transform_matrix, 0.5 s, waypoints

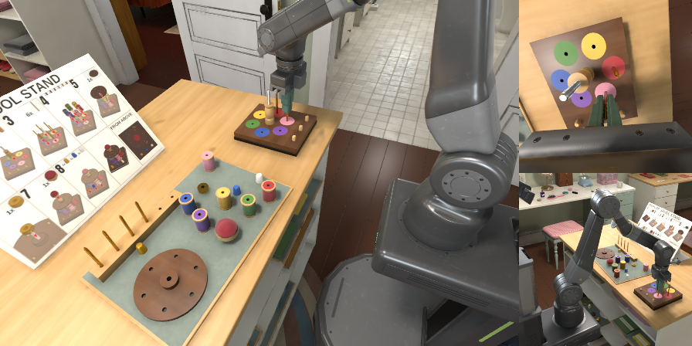R 485 -177 77, 4 0 -100, -18 -98 0, 5. Base. Camera 225 498 541, 34 -62 -71, -90 -42 -6
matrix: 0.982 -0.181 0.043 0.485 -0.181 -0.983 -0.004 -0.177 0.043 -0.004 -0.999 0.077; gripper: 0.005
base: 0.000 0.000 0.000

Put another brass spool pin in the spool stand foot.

matrix: 0.982 -0.181 0.044 0.485 -0.181 -0.983 -0.004 -0.176 0.044 -0.004 -0.999 0.070; gripper: 0.000
